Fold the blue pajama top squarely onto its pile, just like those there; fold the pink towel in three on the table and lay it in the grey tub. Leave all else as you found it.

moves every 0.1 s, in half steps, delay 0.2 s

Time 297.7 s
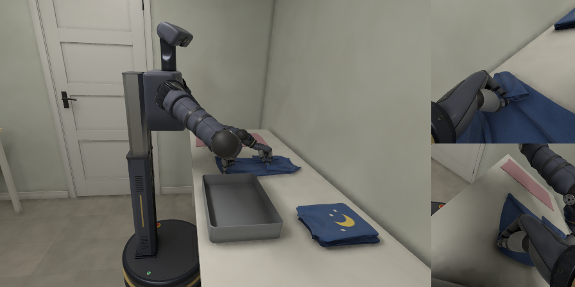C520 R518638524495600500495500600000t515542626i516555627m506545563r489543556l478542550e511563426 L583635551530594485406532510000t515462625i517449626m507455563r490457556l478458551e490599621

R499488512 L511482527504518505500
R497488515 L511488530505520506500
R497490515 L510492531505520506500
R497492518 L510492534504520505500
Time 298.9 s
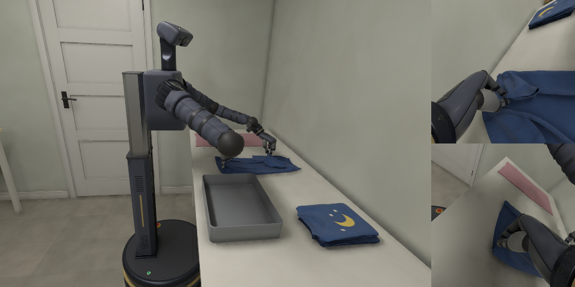C520 R516635534495600500495500600000t515542626i516555627m506545563r489543556l478542550e516566434 L589630571515598487417520552000t515462625i517449626m507455563r490457556l478458551e500576640

R496508512 L506508526504514501500
R498506510 L506508523504512501500
R498504506 L502508514
hold
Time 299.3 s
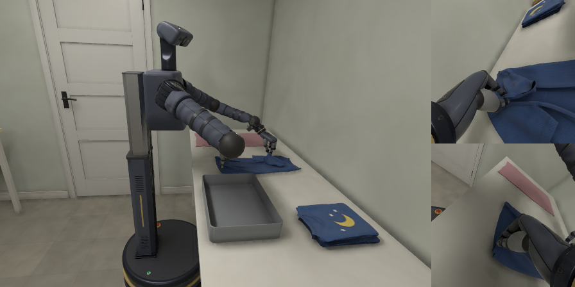C520 R516636537495600500494500600000t515542626i516555627m506545563r489543556l478542550e517568436 L591631577514598489423517561000t515462625i517449626m507455563r490457556l478458551e501573641

hold
hold
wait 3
R502504497 L498504496
R503508492 L499512492
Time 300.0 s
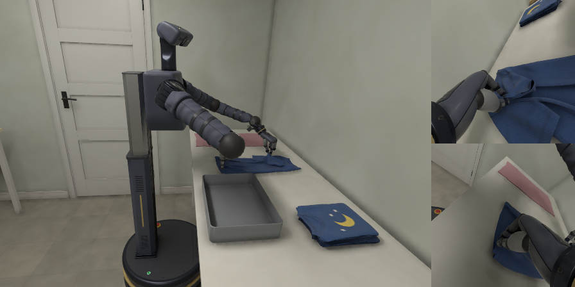C520 R515637537495600500495500600000t515542626i516555627m506545563r489543556l478542550e517568436 L591632577513599489423517562000t515462625i517449626m507455563r490457556l478458551e502573641

R502510490 L499518487502498501500
R502512490 L499520484503496502500
R502514490 L497520483
R501512488 L498518486502498501500
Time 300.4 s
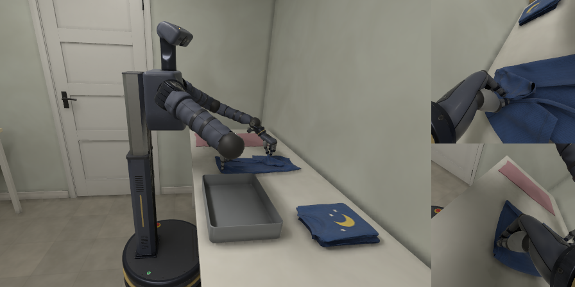C520 R516639535495600500495500600000t515542626i516555627m506545563r489543556l478542550e516568435 L590635575512599490422516561000t515462625i517449626m507455563r490457556l478458551e502574639

R501510491 L498516489502498501500
R502510494 L498514489500498503500
L500508493
hold
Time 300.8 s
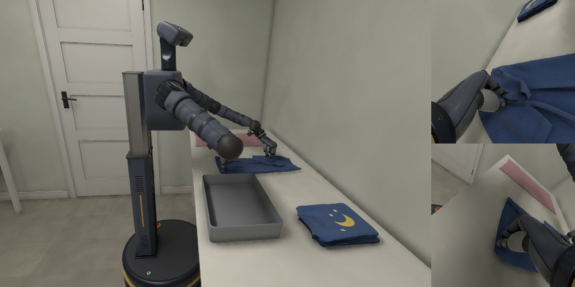C520 R516641533495600500495499600000t515542626i516555627m506545563r489543556l478542550e515568434 L590639572511599491421514560000t515462625i517449626m507455563r490457556l478458551e503576636

L500500500
hold
Rt504536483i507464481
Rt503524490i505475489m500499502r500499502l500499501 Lt503477490i504520490m500501502r500501502l500501501
Rt501500497i501497497m500499506r501497504l501499503 Lt501499497i500497498m500501506r500501503l501501502
Rt500482499i499514499m500497509r500498508l501498507 Lt500515499i498481500m500502508r500502508l501502507
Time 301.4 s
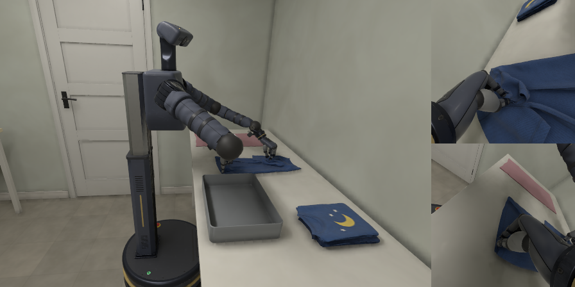C520 R517641533495600500495500600000t515542626i516556627m506545563r490543557l478542551e515568434 L590639572511599492421514560000t515462625i517448626m507455563r490457556l478458551e503576636

Rt501483499i499516499m500500505r500499507l500499505 Lt500518500i498477501r500502507
Rt500481499i499517499m500500502l500499503 Lt500518501i499481501m500500502
Rt500492500i500507500m500500502r500500502l500500502 Lt500507500i500494499m500500502r500501503l500500502
Rt500497500i500501500m500500502r500500502 Lt500501500i500500499m500500502
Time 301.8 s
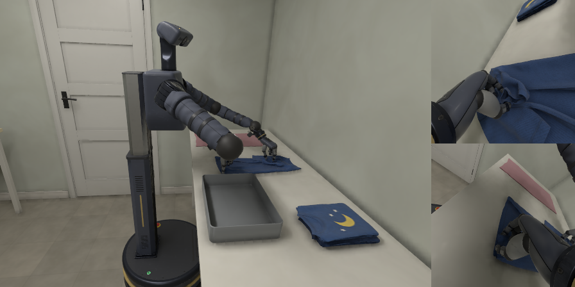C520 R517641533495600500495500600017t515525624i515570625m506543571r490540565l478540557e515568434 L590639572511599491421514560021t515478624i515427626m507457571r490460564l479461558e503576636

Rm500501503r500500501l500500502 Li500501500m500499503
Rt500501500m500501502
hold
Rl501500501
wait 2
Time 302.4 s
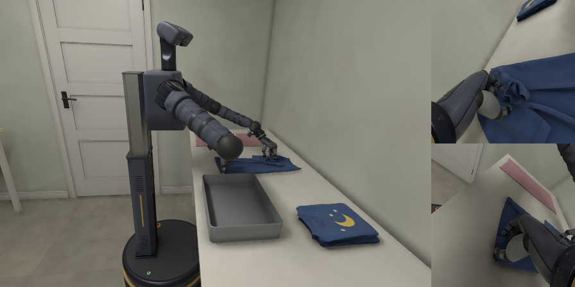C520 R517641533495600500495500600020t515523624i515572625m506544574r490540566l479539560e515568434 L590639572511599492421514560023t515479624i515427625m507456574r490460566l478461559e503576636

R500498500 L500496500
R500482500 L500482500
R500464497 L500466500
R500458497 L500458500
R499460502 L499460502500498500500
R500466507 L498468503496492502500e501484513
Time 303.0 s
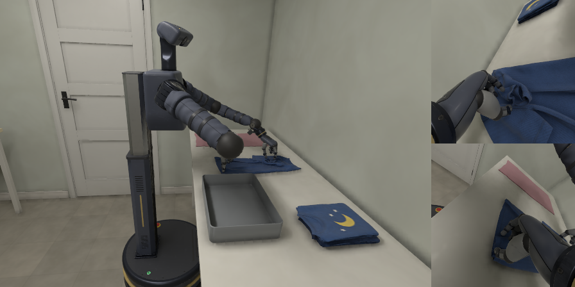C520 R517636533495600500495500600020t515523624i515572625m506544574r490540566l479539560e515566433 L590633572511599492421514560023t515479624i515427625m507456574r490460566l478461559e503574637

R498472513 L495476507494486505500
R494476523 L492478511493484507500
R493478531e522498528 L487480518493482507500
R492480543e527502538 L483482525493482507500
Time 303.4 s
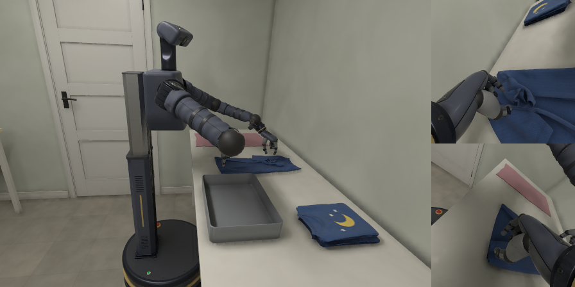C520 R516629535495600500495499600020t515523624i515572625m506544574r490540566l479539560e517564434 L589627573509599489416513552023t515479624i515427625m507456574r490460566l478461559e502572641

R489482554e528510547 L479484530491482506500
R488484562e529516557 L474486533491482506500
R486488569e529518567 L471490538493482507500
R487490571 L471492538493484507500
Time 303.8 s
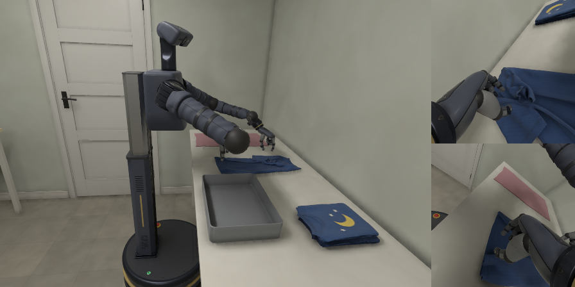C520 R514625546495600500494500600020t515523624i515572625m506544574r490540566l479539560e523566444 L585624579506598484409512539023t515479624i515427625m507456574r490460566l478461559e497572647

R487492571 L471496538493486507500
R487496567 L472496537494488505500
R488498560 L475498532494490505500
R490498535 L485500519
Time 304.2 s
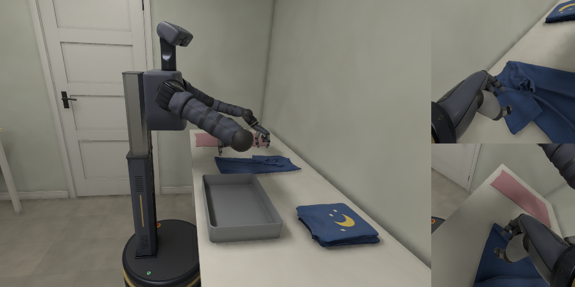C520 R511624561495600500495500600020t515523624i515572625m506544574r490540566l479539560e529570459 L578623587504598479405510528023t515479624i515427625m507456574r490460566l478461559e490571653

L494500505499498502500
R501500498
hold
hold
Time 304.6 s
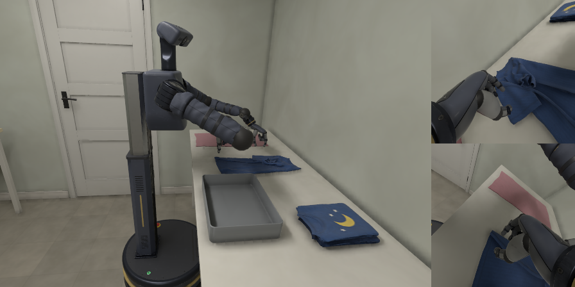C520 R510624566495600500495500600020t515523624i515572625m506544574r490540566l479539560e529571463 L576622589503597478404509526023t515479624i515427625m507456574r490460566l478461559e488570655

hold
L500500503
hold
hold
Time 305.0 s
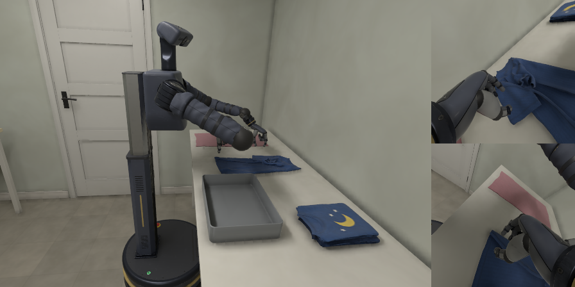C520 R510624566495600500495500600020t515523624i515572625m506544574r490540566l479539560e529571463 L576623589503597478404509526023t515479624i515427625m507456574r490460566l478460559e488570655

hold
hold
R498504510 L501504506497496500500
R497510522 L500510510493494503500
R497514529497498500500 L501516513492492504500
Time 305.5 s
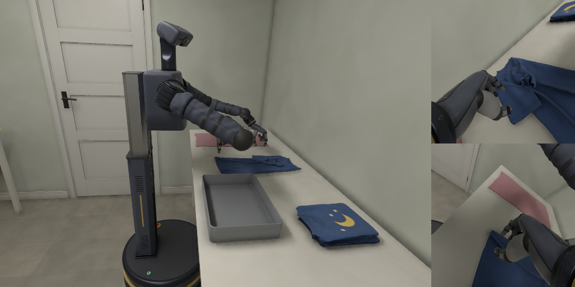C520 R511624566495600500495500600020t515523624i515572625m506544574r490540566l479539560e529571464 L577622590503597478404509526023t515479624i515427625m507456574r490460566l478460559e488571655

R497518529 L502518514492490504500
R498520528 L502522514489490505500
R497522525498500499500 L502526511489490505500
R500524522497498498500 L500530510489488505500
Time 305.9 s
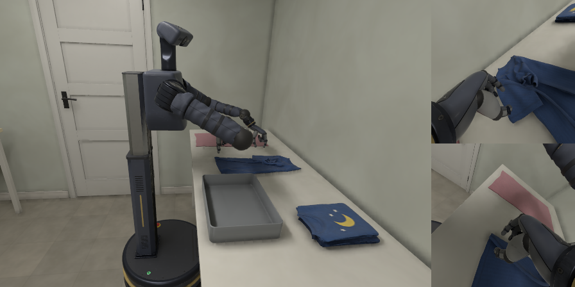C520 R510627572495600499494501600020t515523624i515572625m506544574r490540566l479539560e530574471 L577626592502596472402507519023t515479624i515427625m507456574r490460566l478461559e486572656

R499526519 L500532507488488504500
R500528514497498500500 L501534508488488506500
R500530510 L501534506489490505500
R501530508 L500534503493492503500
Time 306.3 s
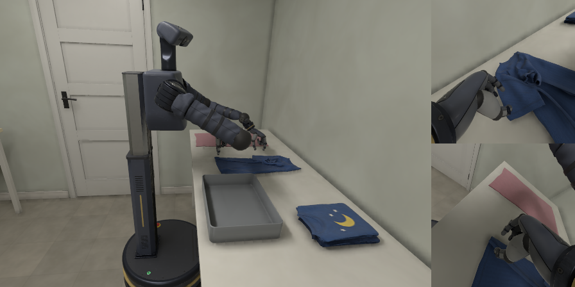C520 R510632576495600497493503600020t515523624i515572625m506544574r490540566l479539560e529576476 L577632594501593464401505510023t515479624i515427625m507456574r490460566l478461559e485575655

R501530506498500499500 L499534502496496502500
R499530504498498499500 L500534500
R500526503e499504509 L500530500
R502514501 L498518499
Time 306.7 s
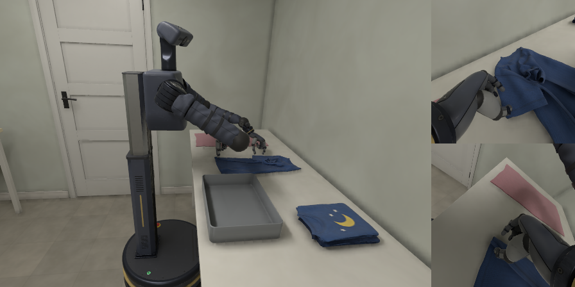C520 R510639578495600495492505600020t515523624i515572625m506544574r490540566l479539560e528579479 L577640594500591459400502505023t515479624i515427625m507456574r490460566l478460559e484579653

R500504500500500500500
R500500500
hold
Rt500504500i500497500 Lt500497500i500504500
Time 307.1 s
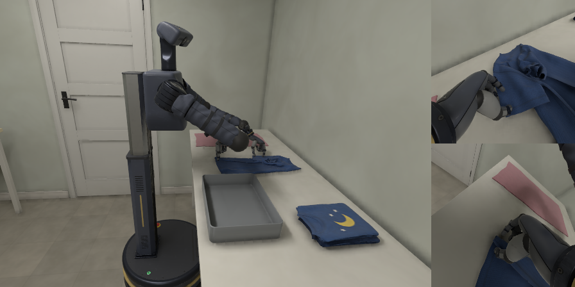C520 R510642578496600495491505599020t515523624i515572625m506544574r490540566l479539560e528579479 L577642594500591459400503505022t515479624i515427625m507456574r490460566l478461559e484579652

R501502496t500505500i500496500 L500504500t500496500i500505500
R500504493i500496500 L500506500i500505500
Rt500504500i500496500 Lt499496500i500505500
R501500498t500504500i500496500 Lt499496500i500505500
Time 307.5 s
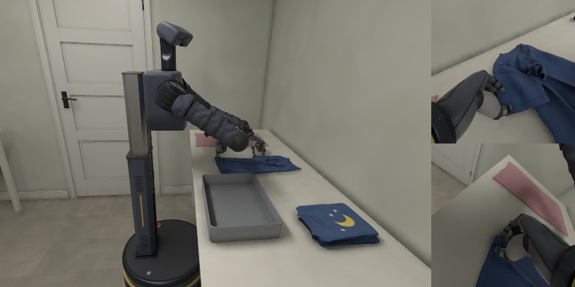C520 R510642578496600495491505599014t515527624i516568625m506544574r490540566l479539560e528579479 L577643594500591459400503505017t516476624i515431626m507456574r490460566l478461559e484580652

Rt500504500i500496500 Li500506500
Rt500504500i500496500 Lt498496500i500506500
Rt500504500i500496500 Lt498496500i500506500
Rt500504500i500495500 Lt498496500i501506500
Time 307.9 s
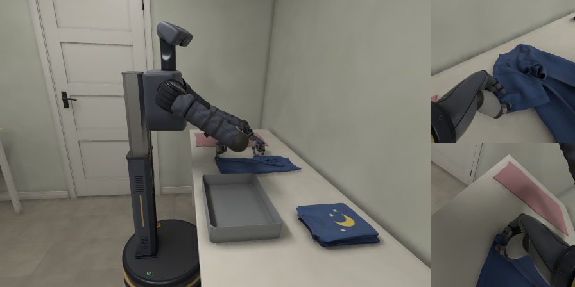C520 R510642577496600495491505599007t515532624i516564625m506544574r490540566l479539560e528579478 L577643594500591459400503505011t517472624i515437626m507456574r490460566l478461559e484580652

Rt499504500i500495500 Lt498496500i501506500
Rt499504500i500495500 Lt499495500i501506500
Rt500504500i501495500 Lt498495500i500507500
Rt500505500i501495500 Lt498495500i501507499
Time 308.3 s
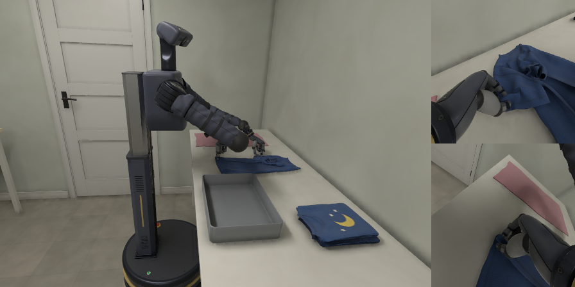C520 R510642577496600495491505599000t515536624i516558626m506544574r490540566l479539560e528579478 L577643594500591459400503505003t517468625i516444626m507456574r490460566l478461559e484580652

Rt500505500i501494500 Lt498494500i501508498
Rt500505500i500494499 Lt498493499
Rt500508499i501493498 Lt498496499i500503499
Ri501492498 Lt500484495i503514495m500500499r500499499l500500499
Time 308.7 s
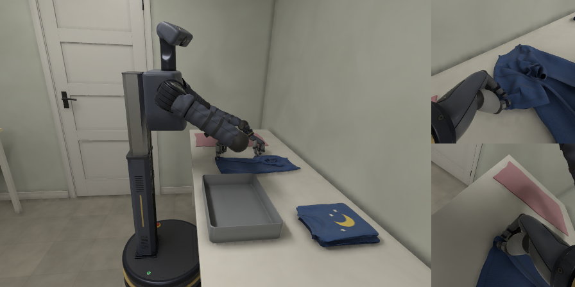C520 R510642577496600495491505599000t515538626i516555626m506544574r490540566l479539560e528579478 L577642594500591459400503505000t517465626i517449626m507456574r490460566l478461559e484580652

Rt501509497i502491497 Lt501473489i505525488m500500497r500500497l500500497
Rt503521491i504479491m500500497r500500497l500500498 Lt502466484i506532482l501500497
Rt504532484i506468484 Lm500500497r500500497
Rt504535483i507466482m500500497r500500497l501500497 Lm500500497r500500497l501499498
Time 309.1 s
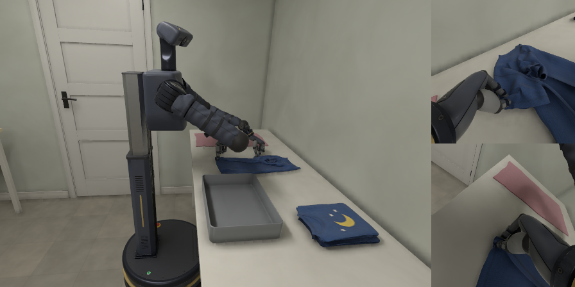C520 R510642577496600495491505599000t515539625i516554626m506544573r490540565l479539559e528579478 L577643594500591459400503505000t517464625i517450625m507456572r490460564l478460557e484580652

Rm500500497r500500497 Lm500500497l501499498
Rm500500497l501500498 Lm500500497r500500497l500500498
Rm500500497r500500497l500500498 Lm500500497l500500498
Rm500500497l500500498 Lm500500497r500499497l500500498
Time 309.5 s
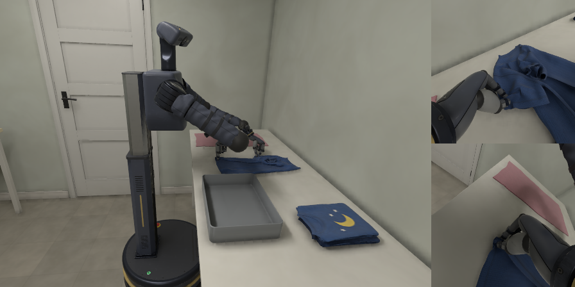C520 R510642577496600495491505599000t514539625i516552626m506544569r490540562l479539556e528579478 L577643594500591459400503505000t517464625i517450625m507456568r490460560l479460554e484580652

Rm500500497r500501497l500500498 Lm500500497l500499498
R503502500m500500497r500501497l500501498 Lm500500497r500499498
Rm500500497l500501498 Lm500499498r500499498l500499499
Rm500501498r500501498l500501498 Ll500499499
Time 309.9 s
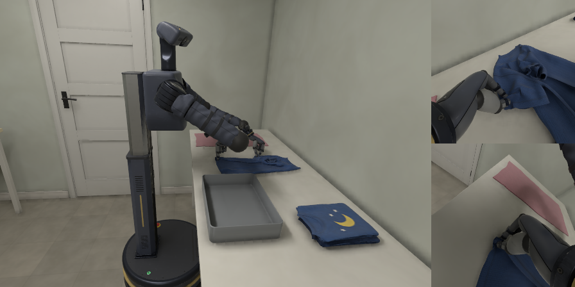C520 R510642577496600495491505599000t514539625i516552626m506544565r490541558l479540554e528579478 L577643594500591459400503505000t517464625i517450625m507456564r490459558l478459552e484580652

Rm500501498 Lr500499499
Rr500501499l500501499 Lr499498499
R500496500r499501499l500501499 L498498499503498500500e503494502
R501492498502500501500 L501486496508496499500
R501488498503500500500r500501499 L503472492513496499500
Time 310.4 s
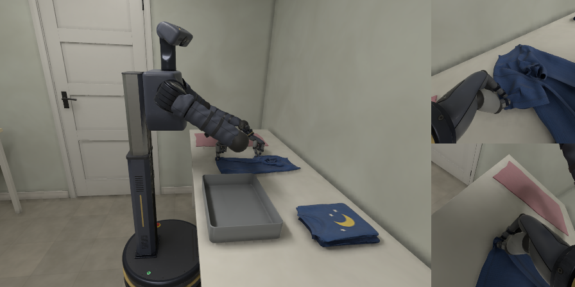C520 R510642577496600495491505599000t514539625i516552626m506545563r490542556l478541551e528579478 L577643594500591459400503505000t517464625i517450625m507455563r490457556l478458551e484579652

R500484497504500501500 L504464488513496499500
R501482496504500501500r500501500 L505462486516494499500
R502484494504500501500 L507466483516494499500
R500484493504500501500 L508468479517494500500
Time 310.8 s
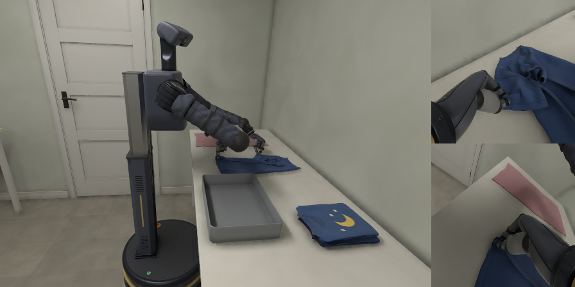C520 R510639577495600497491502600000t514539625i516552626m506545563r490543556l478542551e528578476 L578637593502594467400503502000t517464625i517450625m507455563r490457556l478458551e486578652

R500484493 L509470477519492501500
R500484490 L511468474519492501500
R501484488 L511470471519492501500
R500484486 L511472466519492501500
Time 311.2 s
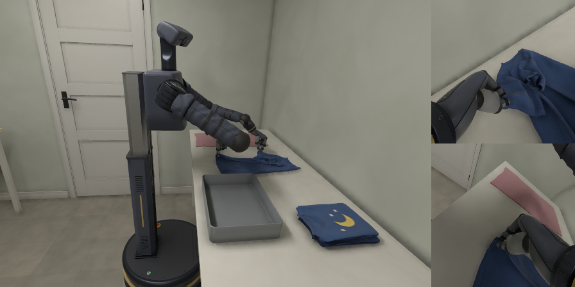C520 R510636576495600500491500600000t514539625i516552626m506545563r490543556l478542551e529577473 L580630589504598480400503497000t516464625i517450625m507455563r490457556l478458551e491578648

R500484483 L512476465520492502500
R501486481 L515480464520492502500
R501488481 L514486463520492502500
R501492481 L514492463520492502500
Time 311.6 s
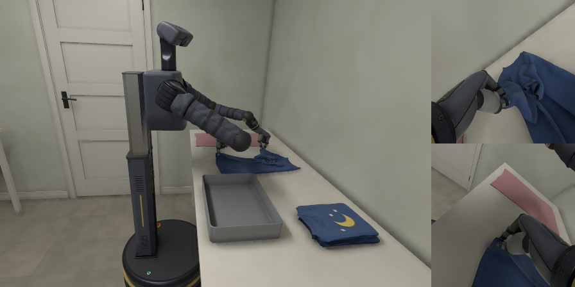C520 R511633572495600500491500600000t514539625i516552626m506545563r490543556l478542551e529575470 L582625582504600494400503491000t516464625i517450625m507455563r490457556l478458551e500577640

R501496481 L515498464519490504500
R501500481 L515500464518490505500e541490441
R501502481 L515504464518492505500e537488440
R500504483 L515506464517492504500e534490438
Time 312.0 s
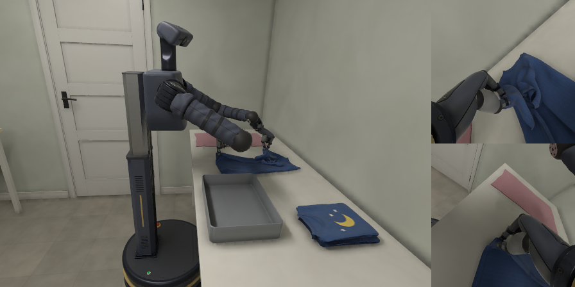C520 R511631568495600500491500600000t514539625i516552626m506545563r490543556l478542551e529574466 L585624575501600509401502485000t516464625i517450625m507455563r490457556l478458551e508576628

R500506483 L512508465515492506500
R501508484 L511510466515492506500
R500508486 L513512468515492503500
R500508486 L513514470513492502500
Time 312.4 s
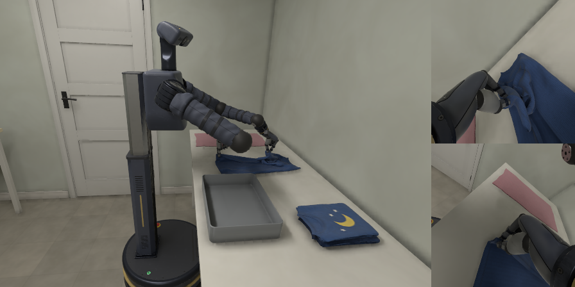C520 R511632564495600499491500600000t514539625i516552626m506545563r490543556l478542551e528573462 L588625568496598520402500479000t516464625i517450625m507455563r490457556l478458551e514574614

R500508486 L511516474512494504500
R500506490 L507512480508496503500
hold
L501500498
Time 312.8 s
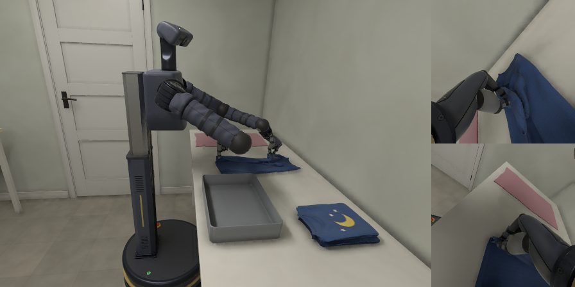C520 R511634562495600500491500600000t514539625i516552626m506545563r490543556l478542551e527574460 L591628562492595529403500474000t516464625i517450625m507455563r490457556l478458551e517574602

hold
hold
R500500500
hold
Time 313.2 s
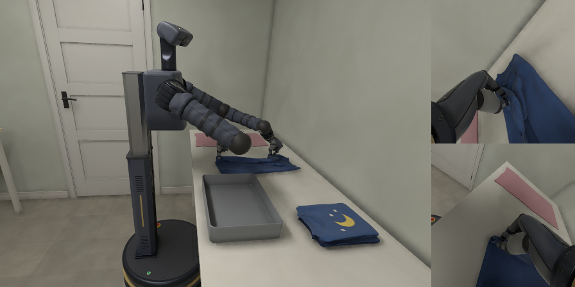C520 R511634561495600499491500600000t514539625i516552626m506545563r490543556l478542551e527574459 L591628562492595530403500474000t516464625i517450625m507455563r490457556l478458551e517573602

hold
L500500500
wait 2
R500502493 L502504490503498500500
R500504486 L505508479504498501500
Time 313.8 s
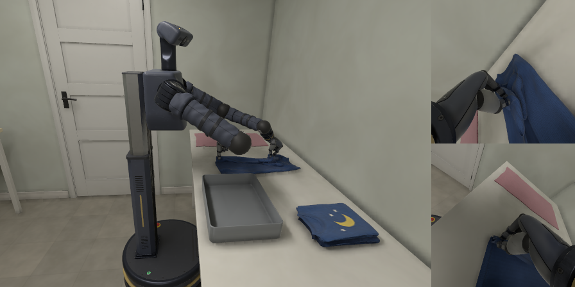C520 R511634561495600499491500600000t514539625i516552626m506545563r490543556l478542551e527574460 L591628562492595530403500474000t516464625i517450625m507455563r490457556l478458551e517573602

R501508481 L507510473506498502500e509488455
R501510481 L507512473508496503500e512478452
R500512486 L506516475506496502500e508484450
R501514488 L506518477506496502500
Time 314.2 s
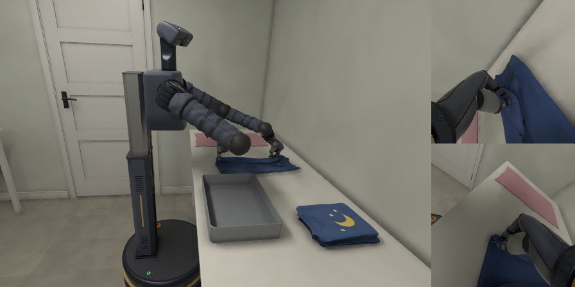C520 R511635558495600499491500600000t514539625i516552626m506545563r490543556l478542551e526574456 L592630558491594533404500472000t516464625i517450625m507455563r490457556l478458551e519571593

R500516493 L505520479506498502500
R501518496 L504522481504500501500
R501518496 L501524484504500501500
R501516498 L501522488504500501500
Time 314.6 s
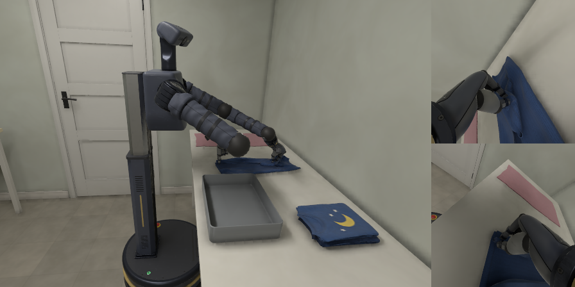C520 R512638556495600499491500600000t514539625i516552626m506545563r490543556l478542551e525575455 L593634553488592537405500470000t516464625i517450625m507455563r490457556l478458551e518570582

R500510500
L500504497
hold
hold
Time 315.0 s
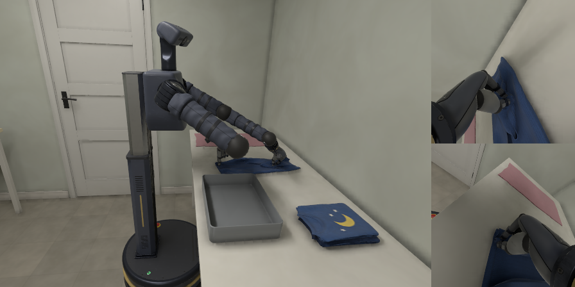C520 R512641556495600499491500600000t514539625i516552626m506545563r490543556l478542551e524576455 L593638551488591539404500470000t516464625i517450625m507455563r490457556l478458551e517571577

hold
Rt504527488i505476488m500500502r500499501l500499501 Lt502474489i505524488m500501501r500501502l501501501
Rt502505496i501500498m500499506r500498504l501499504 Lt500493496i500500499m500501505r500502504l501502504
Rt501485499i499516499m500499510r500499506l500499505 Lt499509499i499485500m500501510r500502508l500501505
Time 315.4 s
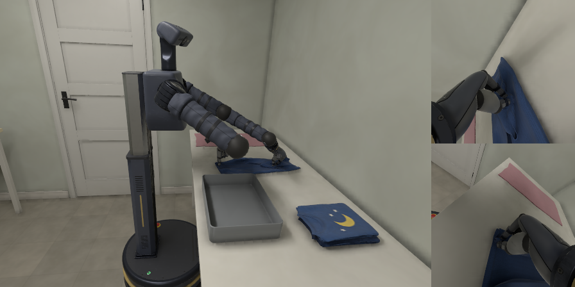C520 R512641556495600499491500600000t515539625i516552626m506545563r490543556l478542551e524576455 L593638551488591539404500470000t516464625i517449625m507455563r490457556l478458551e517571577

Rt500481499i499516499r500498508l501498507 Lt499513500i499482500r500501505l501502507
Rt500480500i498520500m500500505 Lt499515500i499480499m500500502l500501505
Rt500492500i499510500 Lt500508501i499491500m499500502r500500502l501501503
Ri500503500m500500502r500500502 Lt500502500i499498500l500500501
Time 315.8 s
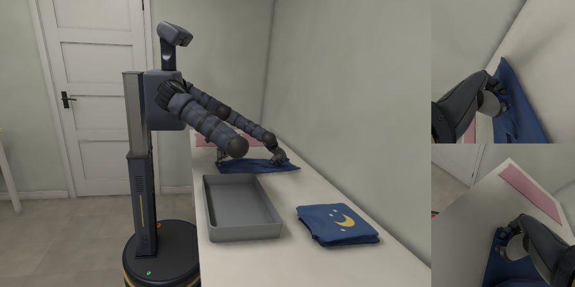C520 R512641556495600499491500600019t515522624i515569625m506544573r490540564l479539558e524576455 L593638551488591539404500470016t515475624i516432625m507456572r490459563l479461558e517571577

Rt500501500m500500501 Lt500499500m500500502r500500502
Li500502500m500500501r500500502
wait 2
R500498500 L500498500
R500488500 L500480497
R500476500 L500458493
